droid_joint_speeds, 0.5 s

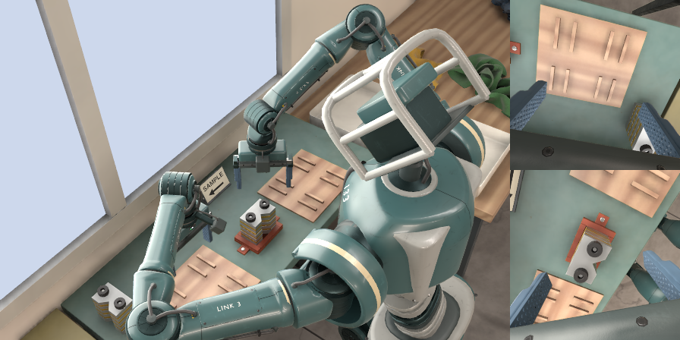R joints 127 13 -123 105 -57 62 124, 399 -29 174, 1 0 -100, -78 -62 0, 110. L joints 96 59 -88 118 -84 96 -121, 397 242 177, 0 1 -100, 0 100 1, 110. Torso joints 413. Base. Camera -247 761 1220, 46 -54 -70, -79 -62 -4

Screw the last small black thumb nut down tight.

done
